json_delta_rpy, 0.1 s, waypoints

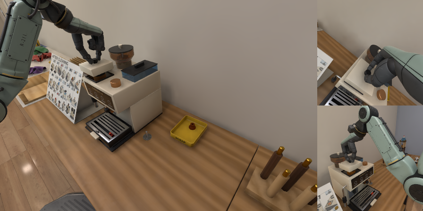R 505 -77 1087, 4 0 -100, 99 -13 4, 8, tips 20 35 148, 22 72 150, 8 54 76, -13 51 68. Camera 82 -630 1309, 68 42 -60, 49 -87 -6

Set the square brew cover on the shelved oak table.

{"arm": {"position": {"x": -3.8, "y": -8.0, "z": 9.1}, "rotation": {"roll": 0.0, "pitch": 0.2, "yaw": 0.0}, "grip": 0.00, "thumb": {"thumb_x": 2.1, "thumb_y": 21.6, "thumb_z": -6.8}, "index": {"index_x": 2.6, "index_y": -21.1, "index_z": -8.2}, "middle": {"middle_x": 0.0, "middle_y": -0.4, "middle_z": 0.1}, "ring": {"ring_x": 0.0, "ring_y": 0.7, "ring_z": -0.6}}}
